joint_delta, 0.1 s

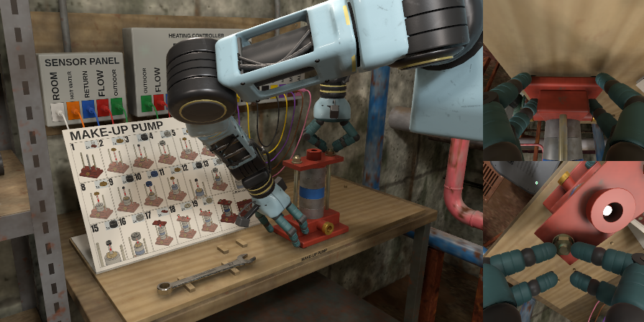R joints 86 45 -98 123 -98 82 -135, 373 -122 197, 0 0 -100, 84 55 0, 13, tips 19 -14 109, 19 15 109, -19 15 109, -19 -14 109. L joints 75 31 -118 92 -73 32 31, 394 15 43, -12 -53 -84, 97 -23 0, 73, tips 19 45 131, 19 -45 131, -19 -38 132, -19 37 133. Torso joints 793. Base. Camera -110 757 464, 63 -73 -28, -76 -65 0

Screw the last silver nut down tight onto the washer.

R518482486483513492235501t500499500i500500500m500500500r500500500 L501499499501499500502501t500500500i500500500m500519498r500481497 T499 B500500500
